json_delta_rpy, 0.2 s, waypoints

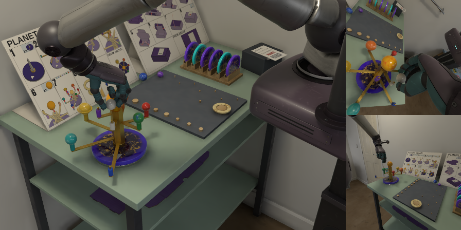R 442 333 202, 0 -1 -100, -22 -97 1, 23, tips 15 28 124, 24 65 125, 6 65 125, -10 41 63, -21 40 57. Base. Camera -308 833 764, 60 -57 -56, -69 -72 0

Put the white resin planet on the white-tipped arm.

{"arm": {"position": {"x": -1.6, "y": 4.7, "z": -9.6}, "rotation": {"roll": 0.2, "pitch": 0.0, "yaw": 0.0}, "grip": 0.08, "thumb": {"thumb_x": 0.0, "thumb_y": 3.2, "thumb_z": -0.2}, "index": {"index_x": -0.5, "index_y": -1.0, "index_z": -0.7}, "middle": {"middle_x": 0.0, "middle_y": -1.9, "middle_z": 0.0}, "ring": {"ring_x": 0.0, "ring_y": 0.0, "ring_z": -0.3}, "little": {"little_x": -0.1, "little_y": -0.5, "little_z": 0.5}}, "base": {"forward": -0.1, "left": -0.5, "turn_left": 0.0}}
